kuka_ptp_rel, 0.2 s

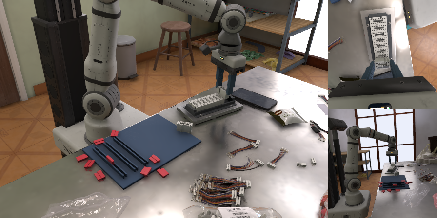R joints -33 4 104 1 72 -41, 418 237 821, -1 2 -100, -96 29 1, 43. Torso joints 158. Camera 871 -530 1271, -58 62 -52, 72 69 1

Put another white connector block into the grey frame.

PTP_REL {A1 0.08, A2 0.24, A3 1.19, A4 0.02, A5 -1.43, A6 -0.11}
GRIP(33.2)
